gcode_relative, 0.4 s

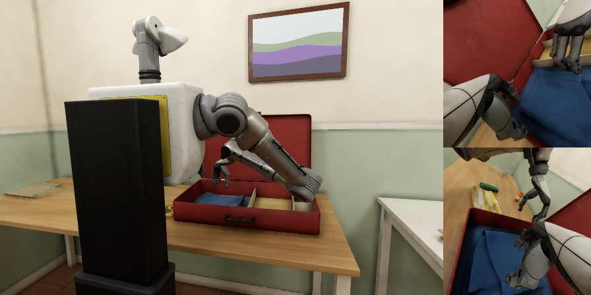R 491 -76 168, 1 1 -100, 54 84 2, 59, tips 13 13 134, 25 88 135, 6 89 135, -11 89 131. L 587 100 179, 4 -3 -100, -83 56 -4, 59, tips 12 -14 134, 25 -89 135, 6 -88 135, -11 -89 131. Base. Camera -588 -421 509, 94 30 -14, 30 -96 -2

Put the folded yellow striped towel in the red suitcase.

T1 G91 G1 X4.7 Y-13.5 Z0.0 A0.5 B-0.5 C-7.0 S59.5
T2 G91 G1 X-28.0 Y3.4 Z-1.7 A-0.1 B-0.3 C12.6 S59.0
